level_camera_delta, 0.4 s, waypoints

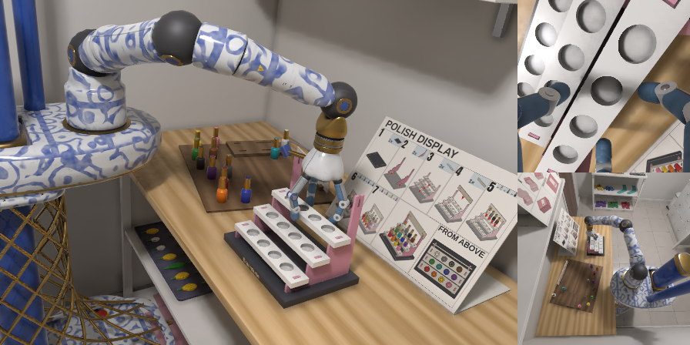R 167 507 906, -6 100 -2, 86 6 50, 74, tips 0 -45 147, 39 23 146, -39 23 147. Base. Camera 626, 4 42 90, 100 -10 0

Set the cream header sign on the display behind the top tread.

R503476506500501500477t500512500i490494500m511494500 B500500500
